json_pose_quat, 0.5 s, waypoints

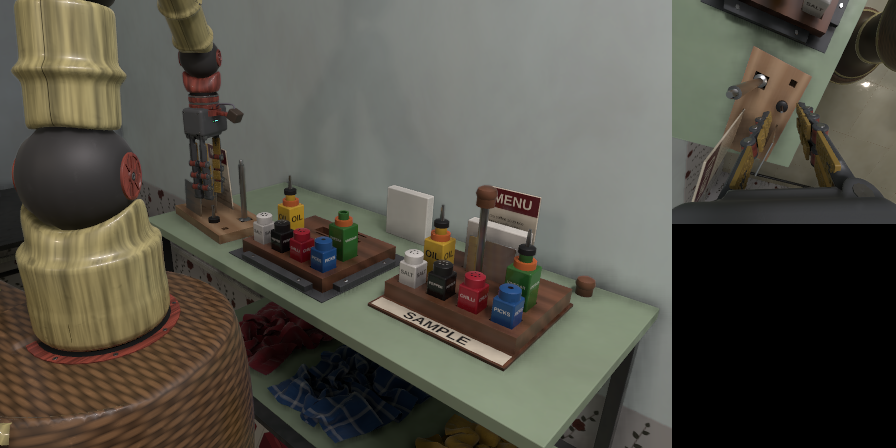R 498 288 107, -1 -1 -100, -99 -16 1, 41. Base. Camera -282 -546 460, 78 50 -37, 54 -84 1
{"arm": {"position": [0.498, 0.288, 0.107], "rotation": [0.007, 0.762, -0.648, -0.002], "gripper": 0.041}, "base": [0.000, 0.000, 0.000]}

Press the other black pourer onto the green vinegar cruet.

{"arm": {"position": [0.501, 0.292, 0.094], "rotation": [0.004, 0.761, -0.648, 0.000]}}
